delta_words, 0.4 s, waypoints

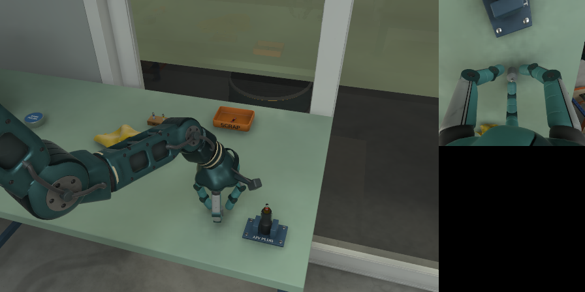R -19 686 635, 0 100 0, -90 0 -43, 31, tips 0 -24 153, 21 12 153, -21 12 152. Base. Camera 708, -2 62 78, 100 3 0

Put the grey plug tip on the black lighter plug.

R right 0 ccw 1 close 12t500507500i494497500m504498500 B500500500
